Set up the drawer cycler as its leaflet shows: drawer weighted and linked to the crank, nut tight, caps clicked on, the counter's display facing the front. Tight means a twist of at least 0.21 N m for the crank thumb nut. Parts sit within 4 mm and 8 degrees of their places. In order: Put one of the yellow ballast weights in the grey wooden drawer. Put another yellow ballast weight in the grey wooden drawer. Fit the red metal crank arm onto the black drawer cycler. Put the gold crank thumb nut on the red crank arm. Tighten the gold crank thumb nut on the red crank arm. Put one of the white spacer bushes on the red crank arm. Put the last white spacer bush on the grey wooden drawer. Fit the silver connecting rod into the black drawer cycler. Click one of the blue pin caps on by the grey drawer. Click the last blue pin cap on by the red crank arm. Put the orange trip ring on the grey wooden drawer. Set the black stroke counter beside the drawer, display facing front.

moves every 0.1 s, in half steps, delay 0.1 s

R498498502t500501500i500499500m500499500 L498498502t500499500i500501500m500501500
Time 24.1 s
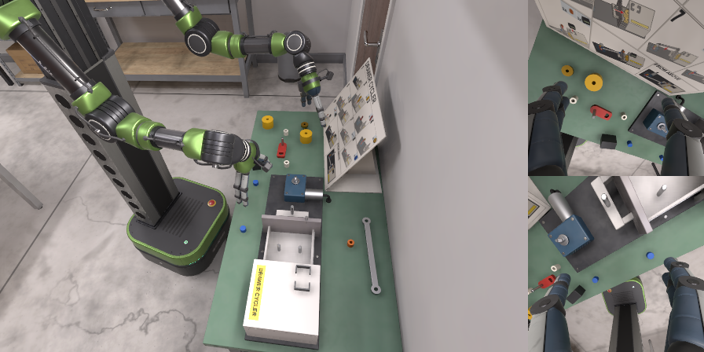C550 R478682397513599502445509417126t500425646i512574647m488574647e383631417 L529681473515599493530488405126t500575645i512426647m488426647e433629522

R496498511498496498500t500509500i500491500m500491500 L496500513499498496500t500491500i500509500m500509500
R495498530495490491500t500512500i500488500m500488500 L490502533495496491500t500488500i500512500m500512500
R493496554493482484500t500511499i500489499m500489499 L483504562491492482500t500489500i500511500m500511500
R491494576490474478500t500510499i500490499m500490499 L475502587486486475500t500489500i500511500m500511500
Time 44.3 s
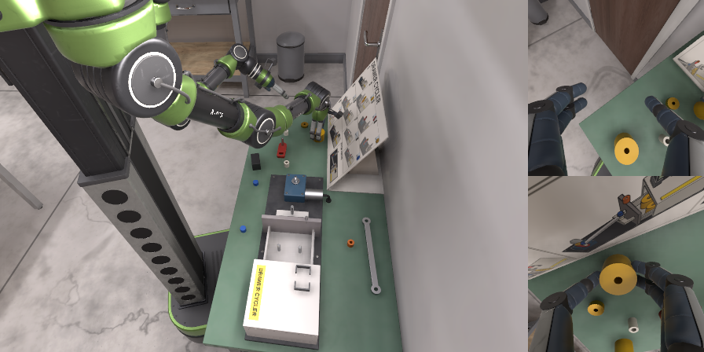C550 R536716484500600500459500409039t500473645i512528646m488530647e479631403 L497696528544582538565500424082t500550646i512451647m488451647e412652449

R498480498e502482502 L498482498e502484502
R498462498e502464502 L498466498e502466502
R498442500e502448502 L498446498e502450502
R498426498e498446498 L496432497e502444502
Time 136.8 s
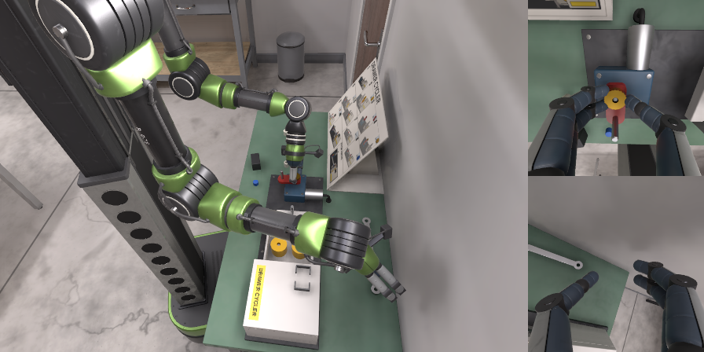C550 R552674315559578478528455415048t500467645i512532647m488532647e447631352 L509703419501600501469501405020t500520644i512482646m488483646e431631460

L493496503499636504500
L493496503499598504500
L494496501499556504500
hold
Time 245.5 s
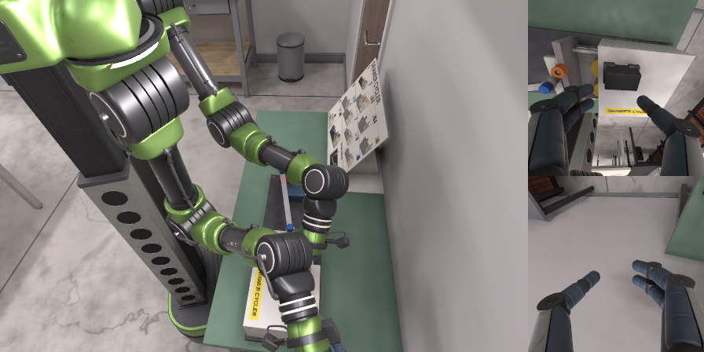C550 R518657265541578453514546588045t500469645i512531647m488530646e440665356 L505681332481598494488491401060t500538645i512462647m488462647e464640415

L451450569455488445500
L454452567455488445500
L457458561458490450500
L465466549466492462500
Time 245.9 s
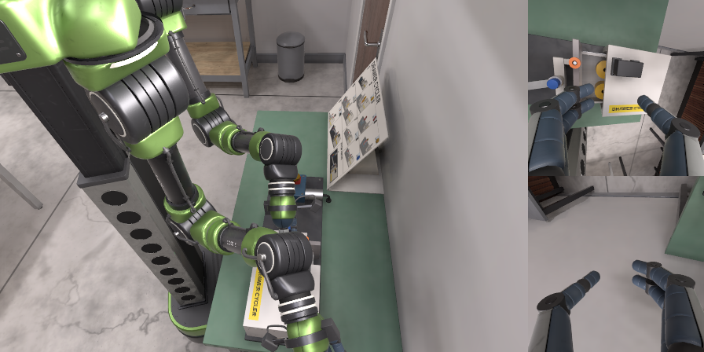C550 R518657265541578453514546588045t500469645i512531647m488530646e441665356 L499673341511595470489471405061t500539646i512462647m488462647e446657434

L476476534477494472500
L486484522485496483500
hold
hold
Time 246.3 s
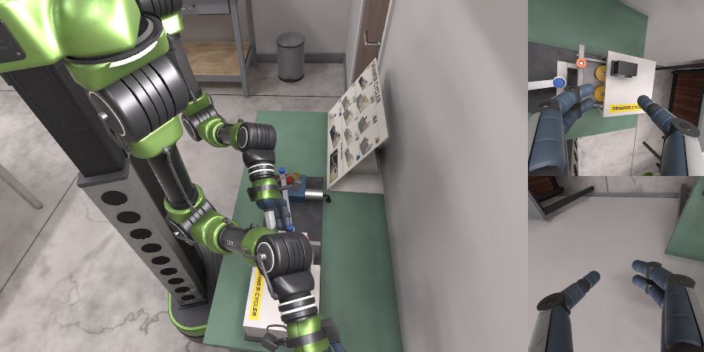C550 R518657265541578452514546588045t500469645i512531647m488530646e441665356 L496669346526587458487460409061t500539646i512462647m488462647e435663446

hold
hold
hold
hold
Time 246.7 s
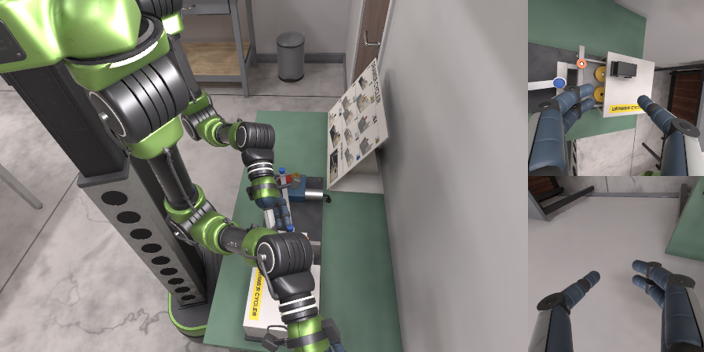C550 R518657265541578452514546588045t500469645i512531647m488530646e441665356 L496669347526587458487460409061t500539646i512462647m488462647e434663448

hold
hold
hold
hold
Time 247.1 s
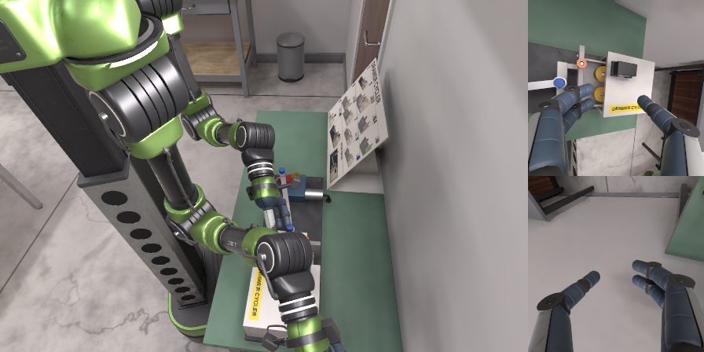C550 R518657265541578452514546588045t500469645i512531647m488530646e441665356 L496669347526587458487460409061t500539646i512462647m488462647e434663448

done
